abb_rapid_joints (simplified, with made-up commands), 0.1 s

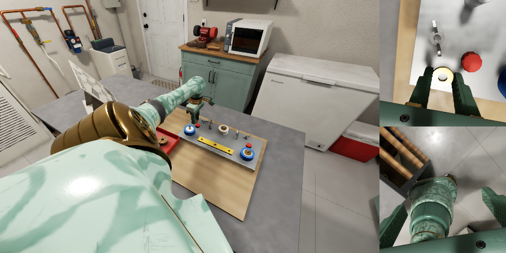R joints 79 46 -80 124 -139 117 -142, 374 -171 163, 0 0 -100, 0 -100 0, 110. L joints 29 55 -5 54 86 -108 -49, 398 645 29, 0 -1 -100, -84 -55 0, 29. Torso joints 391. Base. Head 64 42. Camera 85 75 574, 32 66 -68, 90 -44 0
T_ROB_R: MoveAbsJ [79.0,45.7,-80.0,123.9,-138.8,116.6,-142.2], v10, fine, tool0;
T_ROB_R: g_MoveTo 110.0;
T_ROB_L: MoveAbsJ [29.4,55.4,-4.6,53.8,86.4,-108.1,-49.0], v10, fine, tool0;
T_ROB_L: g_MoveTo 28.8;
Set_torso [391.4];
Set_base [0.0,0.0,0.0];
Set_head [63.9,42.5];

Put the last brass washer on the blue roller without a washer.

T_ROB_R: MoveAbsJ [79.0,45.8,-80.0,124.0,-138.8,116.6,-142.1], v10, fine, tool0;
T_ROB_L: MoveAbsJ [28.0,57.1,-3.7,57.4,89.4,-111.3,-45.7], v150, fine, tool0;
T_ROB_L: g_MoveTo 0.8;
